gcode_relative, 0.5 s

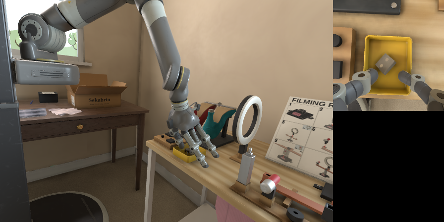R 425 -470 42, 34 -3 -94, -8 -100 0, 35, tips 0 -31 175, 30 112 167, 0 28 178, -30 112 167. Base. Camera -63 -826 312, 69 69 -22, 72 -69 8

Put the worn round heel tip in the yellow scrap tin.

G91 G1 X-9.1 Y1.6 Z33.5 A-0.4 B-0.1 C0.0 S36.3
M100 (index) 0.0 6.2 -6.3
M100 (ring) 0.0 6.2 -6.3
